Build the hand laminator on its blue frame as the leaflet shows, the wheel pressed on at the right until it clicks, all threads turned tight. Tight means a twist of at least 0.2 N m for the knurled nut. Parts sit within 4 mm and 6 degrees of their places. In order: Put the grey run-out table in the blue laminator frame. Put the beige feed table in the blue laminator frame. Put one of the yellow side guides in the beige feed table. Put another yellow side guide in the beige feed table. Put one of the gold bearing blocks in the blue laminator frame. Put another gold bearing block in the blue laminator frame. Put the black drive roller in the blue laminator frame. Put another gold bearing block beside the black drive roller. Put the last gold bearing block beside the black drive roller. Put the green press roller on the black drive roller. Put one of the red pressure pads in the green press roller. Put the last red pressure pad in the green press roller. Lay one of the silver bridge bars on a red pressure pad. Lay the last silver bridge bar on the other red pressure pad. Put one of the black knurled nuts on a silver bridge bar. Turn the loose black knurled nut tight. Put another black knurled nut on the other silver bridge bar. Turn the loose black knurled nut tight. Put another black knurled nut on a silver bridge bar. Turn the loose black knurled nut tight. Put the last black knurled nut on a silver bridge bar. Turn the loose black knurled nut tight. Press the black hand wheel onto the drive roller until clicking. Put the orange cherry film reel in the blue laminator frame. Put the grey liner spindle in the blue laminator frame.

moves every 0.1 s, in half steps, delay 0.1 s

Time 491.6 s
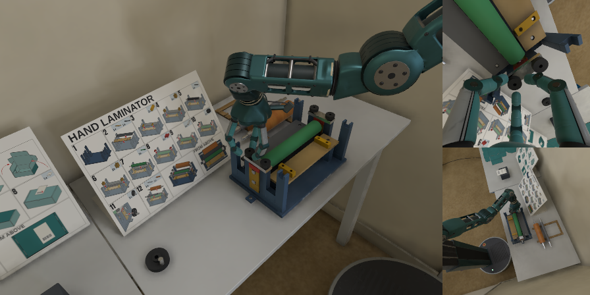C541 R510633403497599486478485404034t500475653i522513653m478512652e573568378

R502502500500382502500
R502502500500382502500
R500500502500380500500
R497500505500390500500
R497500505500432502500
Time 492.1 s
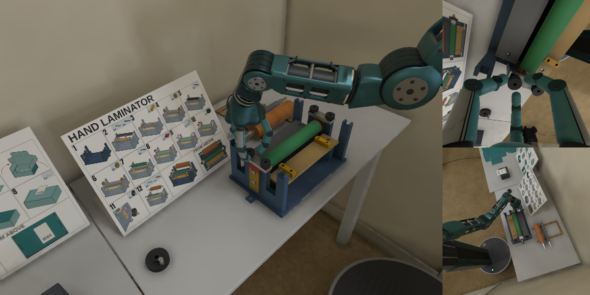C541 R511633403512599490576485437034t500475653i522513653m478513652e581574379

R498500502500474502500
hold
hold
R502500500500506500500t500504499i497498499m502499500
R502500500500510500500t500506499i495497499m504498500
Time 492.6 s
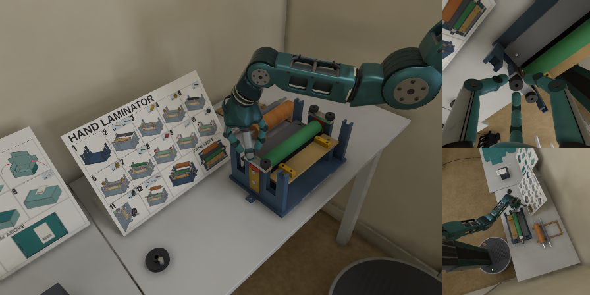C541 R510634404512599493587486453034t500475653i522512653m478513652e581574379

R502500500500522500500t500506500i495497500
R502500498500538500500t500504500m504498500
R504500497500570500500t500501499i499499499m502499499
R506502497498600498500t500504497i494497496m505497497
R504502497500616498500t500508496i491495494m508495495
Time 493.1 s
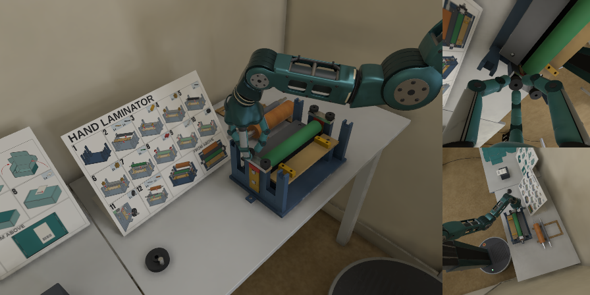C541 R511634403508599488561486422024t500478653i517510652m483510652e580573378

R502500498500618498500t500509496m508495496
R502498498500620500500i493496497m507496497
R500500498500620498500
R500500498500618498500
R500498498500618498500i493495497m506496497
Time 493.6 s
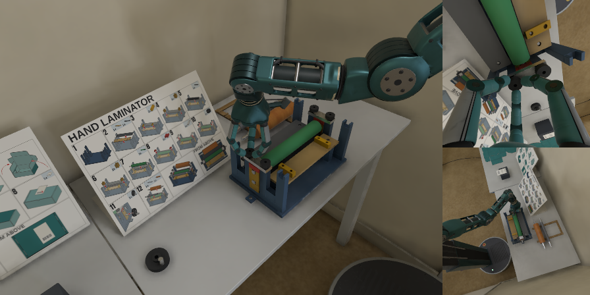C541 R510634403493599487458485411022t500479652i516509651m485509651e570565379

R499498496500620498500
R500498498500620498500
R498498498498618498500
R498498498498618500500
R498498500500620500500
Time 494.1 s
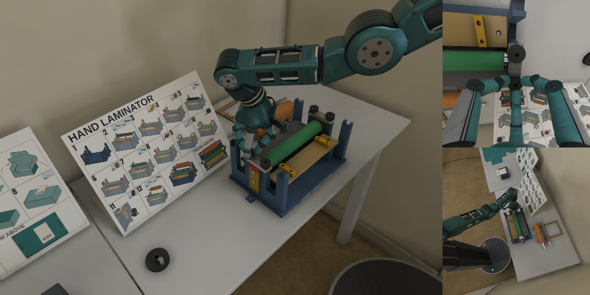C541 R510634403486599500401486498022t500479652i516509651m484509651e561555385

R498498500498618500500i493495497m506495497
R498498500498618500500i493495497m506495497
R500500500500618500500i494495497m506495497
R500500500500620502500i494495496m506494497
R500500502500620502500i494495496m506494497
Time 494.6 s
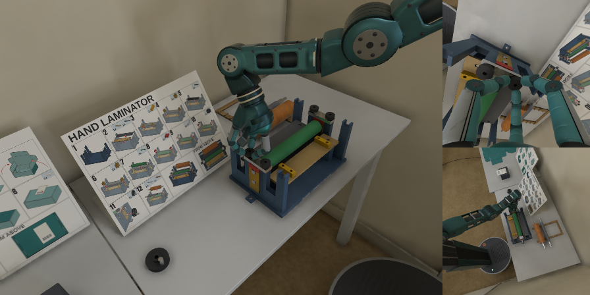C541 R510634404494599514454485587022t500479652i516509652m484509651e567559388

R500500502498618502500i494495497m506494497
R500500502498618500500i494494497m506494497
R500498502500618500500i494494497m506494497
R502500502500618500500i493494496m506494496
R502500500500620502500i494494496m505494496
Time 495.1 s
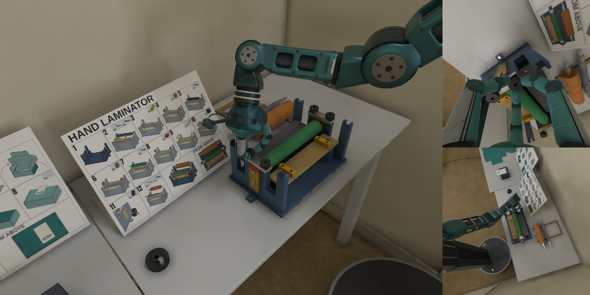C541 R511634404510599512558485580022t500479652i516509652m484509651e577570385

R502500502500620502500i494494496m505494496
R500500502502618500500i494494497m505494497
R498500500502610500500i494494497m505494497
R498500498500570502500t500509497i494494497m505493497
R498498498500526502500i494494497m506493497
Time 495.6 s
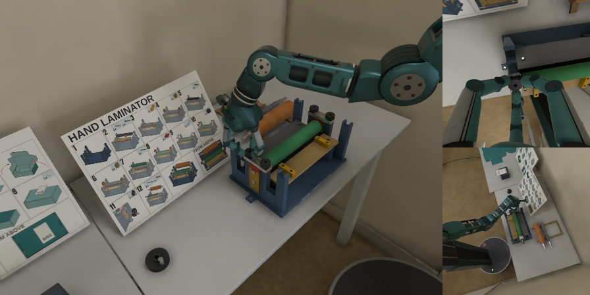C541 R511634403515599498598485491022t500479652i516509652m484509651e582574381

Rt500507497i495495497m504494497
Rt500506498i497496498m502495498
R498500500500498500500t500504498i498497498m502497498
R500498500500496500500t500501500i499499500m501499500
R500498500500490500500t500499500i499500500m500500501
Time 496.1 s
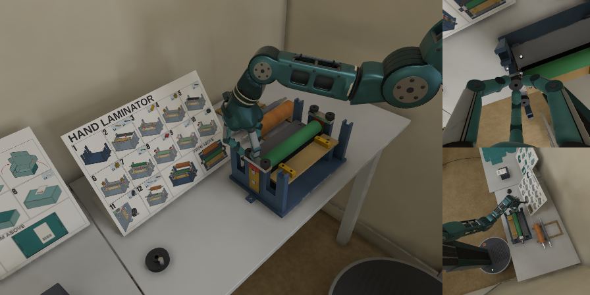C541 R510634403514599498598486487023t500480652i517510652m484509651e582574381

R500498500500478500500t500499500i501500500m499500500
R502498500500462500500t500498500i501501500m499501500
R504500499500430498500t500497500i502501500m498501500
R506502499500400498500i502501500m498501500
R502500500500386500500
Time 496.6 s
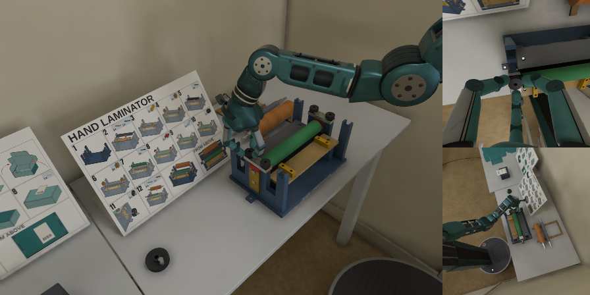C541 R511633403514599504595485528027t500476652i519511652m482510652e581573383

R500500502500382500500
R498500502498380500500
R498500500498380500500i501501500
R498500500500382500500m499501500
R500500500500382500500i502501500
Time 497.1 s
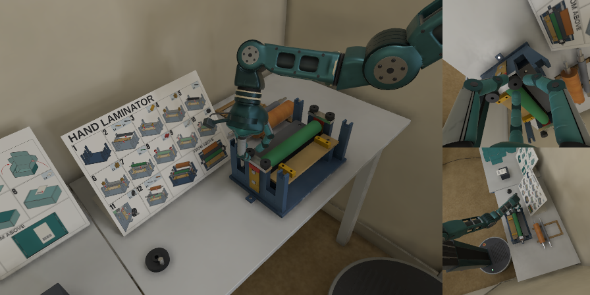C541 R511633404503599515518485597030t500476652i520512652m481511652e572565388

R500498500500382498500t500499500m498501501
R498498500500382498500
R498500498500380500500m498501501
R500500498500380500500
R500500498500382498500
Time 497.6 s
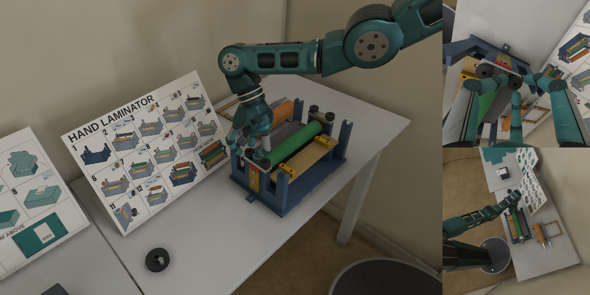C541 R510634404488599509421485560033t500475652i522512652m479512652e563555387

R498498498500382498500
R500498498500382500500
R500500498500382500500
R502502498502382500500
R502500498502380500500
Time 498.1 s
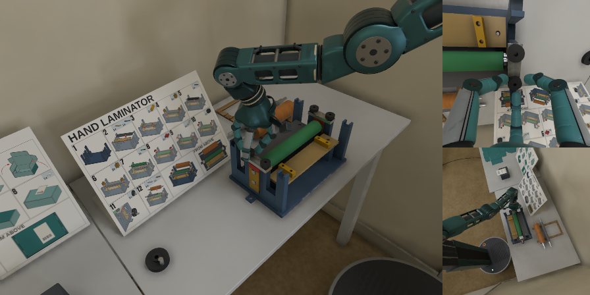C541 R510633403487599493411485456033t500475652i522512652m478513653e565560382

R502500500500382500500
R500500500500382500500
R502502500500380502500
R502502500500380502500
R502500500500382502500
